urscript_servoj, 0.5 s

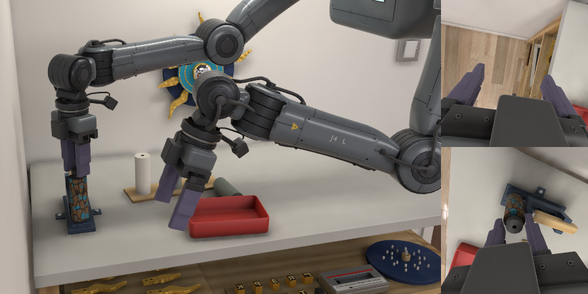R joints 46 -3 -4 42 -37 -88 9, 646 -155 145, 0 1 -100, 53 -85 -1, 35. L joints 7 5 -18 106 9 -92 10, 516 160 185, 36 0 -93, 0 -100 0, 94. Torso joints 614. Base. Camera 717 964 609, -31 -88 -35, -95 32 3
servoj([0.8056, -0.0459, -0.0631, 0.7377, -0.6415, -1.5379, 0.1594]) # right
rq_move(161) # right
servoj([0.1280, 0.0851, -0.3194, 1.8578, 0.1596, -1.6081, 0.1702]) # left
rq_move(0) # left
set_torso([0.614])
set_base([0.000, 0.000, 0.0000])

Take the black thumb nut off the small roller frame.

servoj([0.7275, -0.0950, -0.1009, 0.8633, -0.0784, -1.5952, 0.8211]) # right
